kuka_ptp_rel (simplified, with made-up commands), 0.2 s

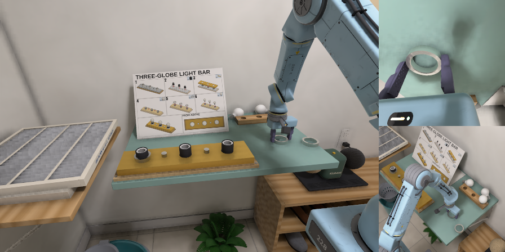R joints 72 41 -16 116 16 31 -30, 108 -457 16, 1 0 -100, 100 10 1, 63. Torso joints 536. Camera 477 218 432, -4 -90 -43, -100 7 -6

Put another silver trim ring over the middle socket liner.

PTP_REL {A1 0.08, A2 0.01, A3 0.03, A4 -0.02, A5 0.01, A6 0.01, A7 -0.05}
